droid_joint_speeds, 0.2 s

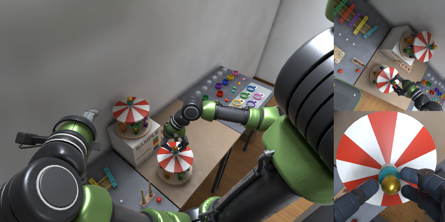R joints -31 2 91 15 -60 156, 458 28 183, -5 -4 -100, -62 -78 6, 25, tips 0 -21 145, 12 21 147, -12 21 147. L joints 51 12 135 86 -107 130, 437 368 562, 52 -27 -81, 44 -73 52, 126, tips 0 75 145, 12 -74 147, -12 -74 147. Torso joints 808. Base. Camera 123 457 934, 48 -53 -70, -75 -67 0

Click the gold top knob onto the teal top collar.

[0.00, 0.00, 0.00, 0.00, 0.00, 0.00, 0.79, 0.000, 0.006, 0.000, 0.000, 0.000, 0.000, 0.000, 0.000, 0.000, 0.00, 0.00, 0.00, 0.00, 0.00, 0.00, 0.00, 0.000, 0.000, 0.000, 0.000, 0.000, 0.000, 0.000, 0.000, 0.000, 0.000, 0.000, 0.000, 0.00]
